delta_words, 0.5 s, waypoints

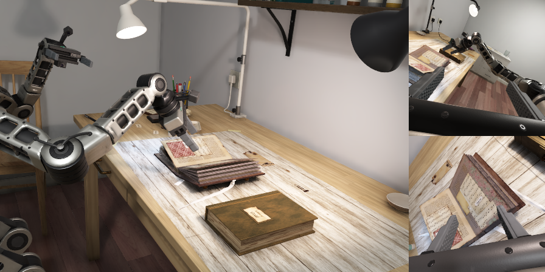R -5 369 1025, 55 77 32, 10 32 -94, 69. L -425 212 1280, 65 7 -76, -73 -24 -65, 110. Camera 516, 2 33 94, 100 -7 0

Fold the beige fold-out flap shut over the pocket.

R left 21 up 64 near 13 tipnear 2 tipleft 3 open 41
